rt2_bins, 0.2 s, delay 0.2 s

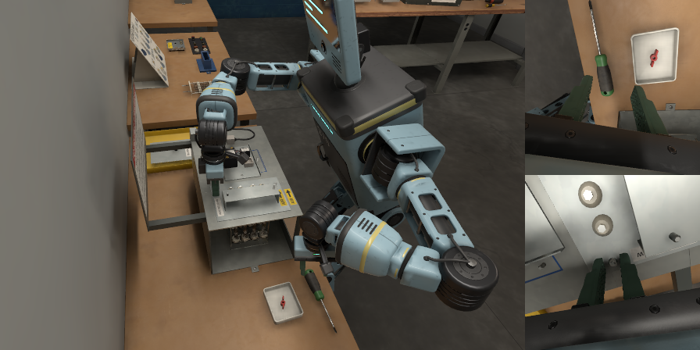R 506 61 977, -1 0 -100, 14 99 0, 20. L 288 358 903, -10 4 -99, 94 -34 -11, 50. Base. Camera 618 822 1715, -24 -71 -66, -96 27 6

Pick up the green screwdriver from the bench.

0 128 128 128 129 128 182 209 121 128 107 129 131 147 140 128 128 128
